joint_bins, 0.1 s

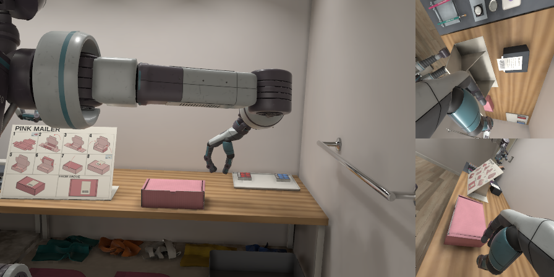R joints 102 84 -92 88 126 -62 -75, 606 -567 936, 0 1 -100, 41 91 1, 31, tips 21 32 153, 30 83 155, 6 83 154. L joints 119 52 -103 82 -32 68 -45, 798 172 1117, 25 -96 -10, 50 4 87, 18, tips 22 -31 154, 23 -85 155, 8 -54 93. Torso joints 476. Base. Camera -953 -530 1329, 98 1 -17, 1 -100 3

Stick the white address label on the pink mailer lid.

128 128 128 128 128 128 128 67 128 128 128 128 128 128 128 128 128 128 128 128 128 128 129 128 39 128 128 128 128 128 128 128 128 128 128 128 128 128
